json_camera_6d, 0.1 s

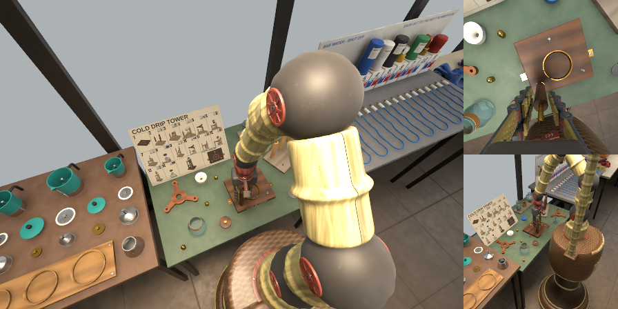R 45 163 899, 0 57 82, 99 -9 6, 32. Base. Head -23 55. Camera 961, 0 -57 -82
{"arm": {"position": [0.045, 0.163, 0.899], "rotation": [-0.103, -0.815, 0.570, 0.995, -0.086, 0.056], "gripper": 0.032}, "base": [0.000, 0.000, 0.000], "head": [-0.398, 0.957]}

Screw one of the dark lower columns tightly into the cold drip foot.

{"arm": {"position": [0.045, 0.163, 0.899], "rotation": [-0.103, -0.814, 0.571, 0.995, -0.087, 0.056], "gripper": 0.011}, "base": [0.000, 0.000, 0.000], "head": [-0.399, 0.957]}
